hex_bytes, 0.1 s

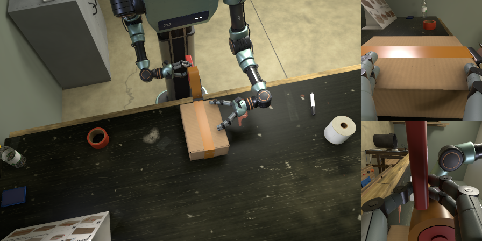R -18 1214 968, 99 1 17, -1 -99 11, 16, tips 0 -18 146, 12 15 146, -12 15 146. L 106 1200 670, -95 22 -21, -20 7 98, 126, tips 0 75 145, 12 -74 147, -12 -74 146. Base. Camera 1318, -5 88 47, 100 5 0

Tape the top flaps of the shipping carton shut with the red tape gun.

7DE7F47FD800800800FDB8008008008008008008008008008028067FD800800800000800800800800800800800800800800800800
